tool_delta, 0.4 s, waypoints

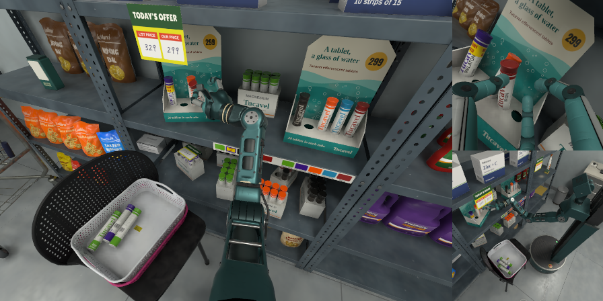R -63 311 660, -33 -5 94, 94 -10 33, 37, tips 0 -41 153, 19 11 153, -16 9 152. Base. Head 9 43. Camera 851, 0 68 74, 100 0 0

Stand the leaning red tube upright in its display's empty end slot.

R495478486504517469499t500499499i500500500m500500501
